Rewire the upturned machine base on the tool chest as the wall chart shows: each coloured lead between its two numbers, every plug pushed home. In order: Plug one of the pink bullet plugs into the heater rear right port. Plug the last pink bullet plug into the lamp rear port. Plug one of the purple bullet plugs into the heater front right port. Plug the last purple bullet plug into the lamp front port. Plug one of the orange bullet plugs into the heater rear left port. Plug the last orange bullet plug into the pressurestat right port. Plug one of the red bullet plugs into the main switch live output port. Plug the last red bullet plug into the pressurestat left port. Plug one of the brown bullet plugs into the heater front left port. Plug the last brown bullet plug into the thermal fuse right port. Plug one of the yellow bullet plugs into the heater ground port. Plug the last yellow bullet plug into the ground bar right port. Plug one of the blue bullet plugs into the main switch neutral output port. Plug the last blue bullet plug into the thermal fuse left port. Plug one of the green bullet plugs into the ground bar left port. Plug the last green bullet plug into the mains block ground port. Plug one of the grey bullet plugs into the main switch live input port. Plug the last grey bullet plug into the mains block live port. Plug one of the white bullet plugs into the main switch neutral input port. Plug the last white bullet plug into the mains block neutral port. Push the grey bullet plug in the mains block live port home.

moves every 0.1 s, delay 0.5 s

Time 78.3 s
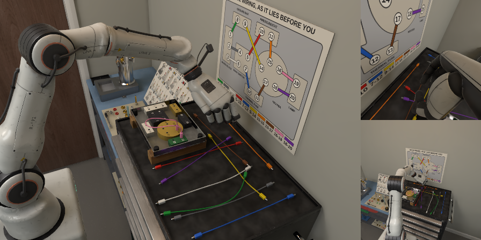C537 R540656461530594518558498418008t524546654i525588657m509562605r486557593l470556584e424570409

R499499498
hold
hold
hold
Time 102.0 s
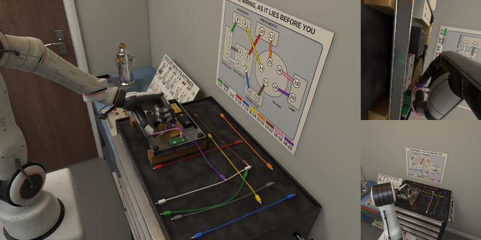C537 R490664451565552444565500576006t525547655i525586657m509562604r486557589l469557580e395559389

R498490501504500505500i500498500
Rt500500499
Rt500501500
Rt500501500
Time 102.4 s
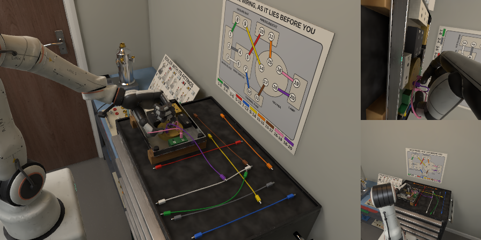C537 R489661452565553445565500576010t525544655i525590657m509562605r486557593l469557583e394558387

R503491500501503500500
R509472503503509502500t500501500
R514457504505518504500
R516451505508527506500
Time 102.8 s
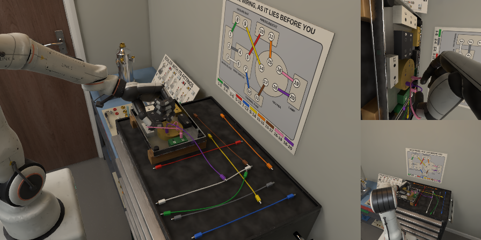C537 R488657453561560448565500576011t524543655i525589657m509562605r486557593l470556584e391558381

R517452504511533507500
R520456498513536506500
R523462490514538504500
R526471481515539502500
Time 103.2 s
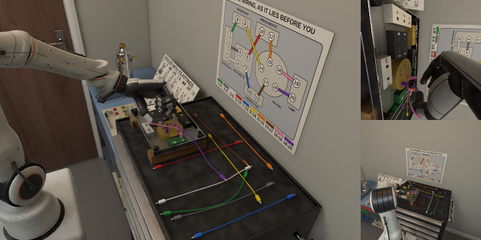C537 R490652453557562446569500572009t524545655i525589657m509562605r486557593l470556584e391558381

R527480474514539500500
R527488470514538497500
R525494469513538495500
R523499468512538493500
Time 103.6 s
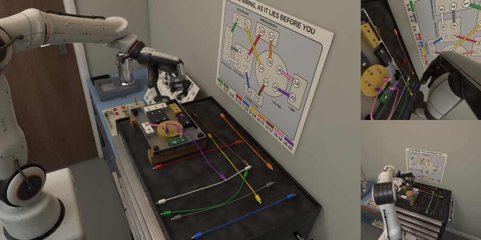C537 R496632454522576439594499533009t524545655i525589657m509562605r486557594l470556584e398559392

R523503469511539491500
R522508471509538489500
R521514473508539488500
R520521475506539486500
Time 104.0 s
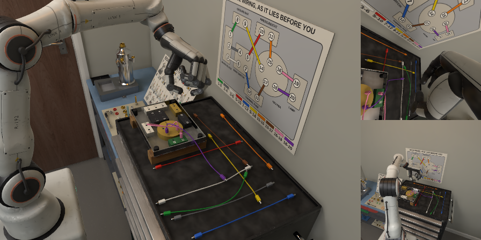C537 R505624445489590457597499475009t524545655i525589657m509562605r486557594l470556584e409562400

R517526479504539485500
R514530485502538485500
R512535488500538485500
R511539490498538485500
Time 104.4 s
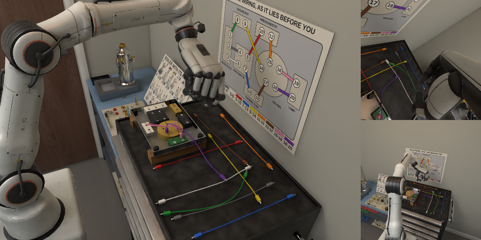C537 R515625435484597484567499426009t524545655i525589657m509562605r486557594l470556584e418565402

R510540492496537485500
R509542493494537486500
R508547494493537487500
R507551496491535488500
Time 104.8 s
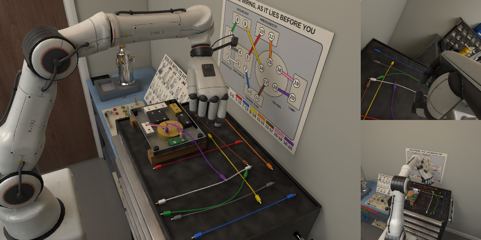C537 R524636427501600498513498401009t524545655i525589657m509562605r486557594l470556584e428570404

R505551497491530491500
R503546498494521494500
R501534498498511497500
R499515499500503499500
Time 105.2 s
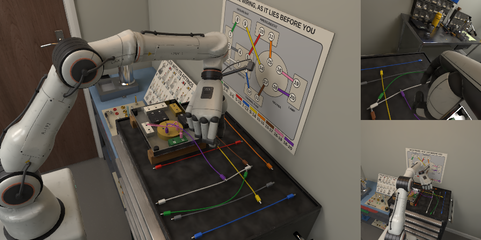C537 R530654423520597486455496411009t524545655i525589657m509562605r486557594l470556584e440579410

hold
hold
hold
hold
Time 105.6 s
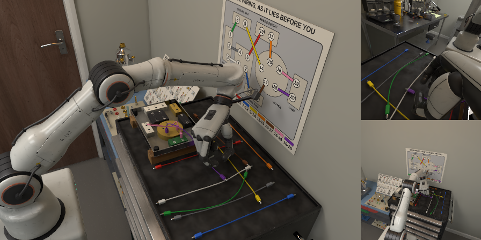C537 R533676421522591464420496440009t524545655i525589657m509562605r486557594l470556584e455598417

R503504490501501500500i500498500
R506508482i500499499
R505511484500501500500t500503499i500496498m500500498r500500499l500500499
R502510493t500499500i500499500m500501500r499500500l500499500
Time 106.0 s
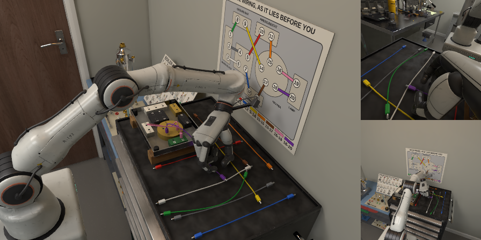C537 R533680421522590463418496443009t524545655i525589657m509562605r486557594l470556584e456600417

R500508498t500502499i500497499m500500499r500500499l500500499
R499506499t501503499i501496499m500500496r500500496l501501497
R499503499t500500501i500499500m500500501r500500501l501500501
Rt499501501i500499500m500500501r500500501l500500501
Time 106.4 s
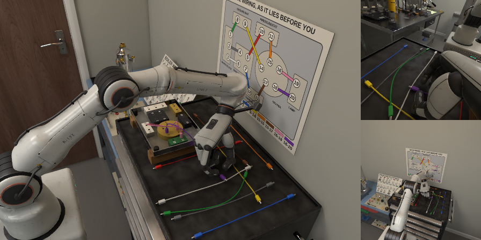C537 R534682417521591463418496443008t524545655i525588657m509562605r486557594l470556584e457600415

Rt499503500i500497499m500500498r500501498l500500498
Rm500500495r500500496l501500496
Rt500504499i501496498r500500496l501501496
Rt500504499i501497499m500500496r500500496l501501497
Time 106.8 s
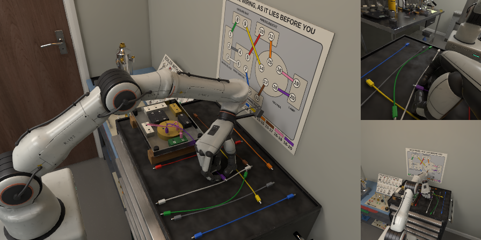C537 R535686415521590463417496444005t525547653i525585656m509562603r486557592l470556583e458601415

Ri500497500m500500496r500500496l501501497
Rm500500496r500501496l500501497
Rt499503500i500497499m500500496r500501496l500501497
R499499499i500496499m500500496r499501496l500501497
